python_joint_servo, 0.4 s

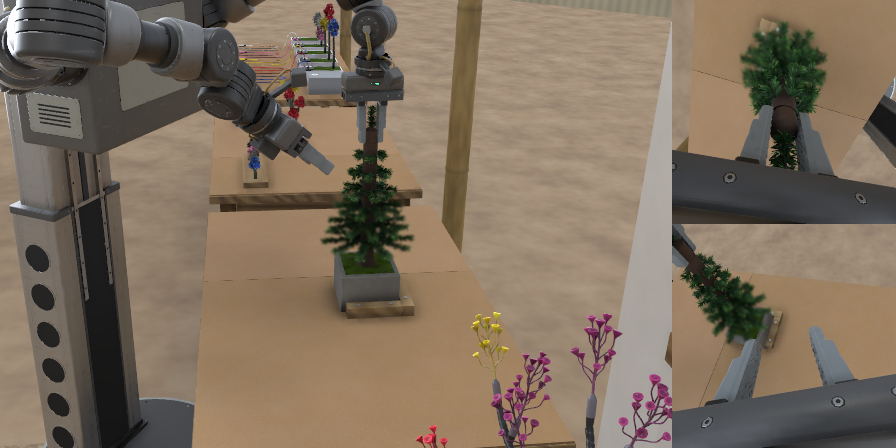R joints 113 40 -116 130 -29 -18 -62, 506 -89 377, 43 61 -67, 82 -57 0, 50. L joints 122 19 -122 107 -61 23 -60, 505 161 353, 0 0 -100, -82 -57 0, 24. Torso joints 774. Base. Camera 1038 -1239 808, -36 84 -39, 92 40 2
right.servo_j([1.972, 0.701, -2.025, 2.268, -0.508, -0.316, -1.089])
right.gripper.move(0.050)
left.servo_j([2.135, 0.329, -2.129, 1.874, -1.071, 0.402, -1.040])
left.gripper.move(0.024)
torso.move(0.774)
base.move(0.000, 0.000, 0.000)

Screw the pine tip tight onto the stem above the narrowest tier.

right.servo_j([1.973, 0.700, -2.025, 2.262, -0.508, -0.310, -1.089])
left.servo_j([2.153, 0.306, -2.199, 1.878, -0.996, 0.404, -1.877])
left.gripper.move(0.018)
torso.move(0.773)
